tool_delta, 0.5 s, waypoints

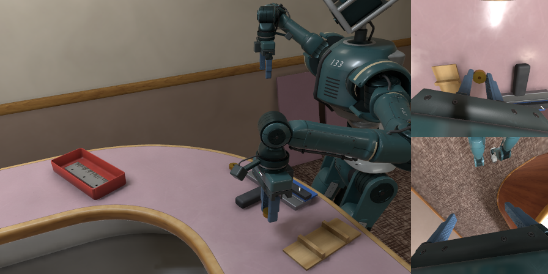R 214 413 1365, 0 100 0, 5 0 -100, 110. L 121 528 653, -1 100 0, -24 -1 97, 28. Base. Camera 590, -2 45 89, 100 5 0

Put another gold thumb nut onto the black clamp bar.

R500500500 L448548479500499397495
